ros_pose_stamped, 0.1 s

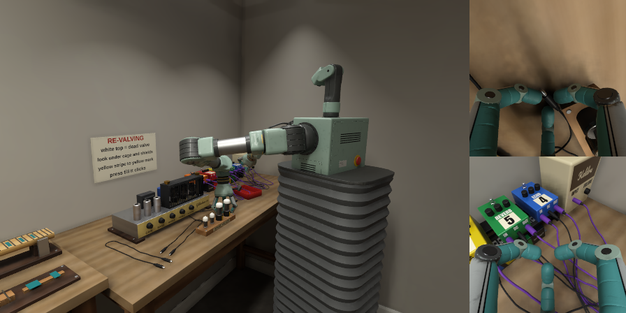R 701 -107 133, 78 -31 -54, -58 -67 -46, 20, tips 0 -18 132, 16 9 132, -15 9 133. L 371 285 1, -15 4 -99, -90 -43 12, 19, tips 0 18 132, 15 -9 132, -15 -9 132. Base. Camera -562 928 482, 79 -59 -17, -60 -80 1
right_pose: {position: {x: 0.7011, y: -0.1071, z: 0.1327}, orientation: {x: -0.778, y: 0.404, z: -0.480, w: 0.047}}
right_gripper: {position: 0.0203}
right_thumb: {thumb_x: 0.0000, thumb_y: -0.0183, thumb_z: 0.1324}
right_index: {index_x: 0.0158, index_y: 0.0094, index_z: 0.1321}
right_middle: {middle_x: -0.0155, middle_y: 0.0088, middle_z: 0.1327}
left_pose: {position: {x: 0.3705, y: 0.2852, z: 0.0013}, orientation: {x: 0.842, y: -0.533, z: -0.075, w: 0.022}}
left_gripper: {position: 0.0189}
left_thumb: {thumb_x: 0.0000, thumb_y: 0.0175, thumb_z: 0.1325}
left_index: {index_x: 0.0149, index_y: -0.0088, index_z: 0.1318}
left_middle: {middle_x: -0.0152, middle_y: -0.0085, middle_z: 0.1321}
base: {forward: 0.0000, left: 0.0000, turn_left: 0.000}

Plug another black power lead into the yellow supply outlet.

right_pose: {position: {x: 0.7010, y: -0.1068, z: 0.1328}, orientation: {x: -0.778, y: 0.404, z: -0.480, w: 0.047}}
right_index: {index_x: 0.0152, index_y: 0.0094, index_z: 0.1320}
right_middle: {middle_x: -0.0154, middle_y: 0.0086, middle_z: 0.1327}
left_pose: {position: {x: 0.3706, y: 0.2857, z: -0.0004}, orientation: {x: 0.842, y: -0.533, z: -0.075, w: 0.022}}
left_gripper: {position: 0.0183}
left_thumb: {thumb_x: 0.0000, thumb_y: 0.0156, thumb_z: 0.1326}
left_index: {index_x: 0.0141, index_y: -0.0084, index_z: 0.1324}
left_middle: {middle_x: -0.0139, middle_y: -0.0076, middle_z: 0.1322}
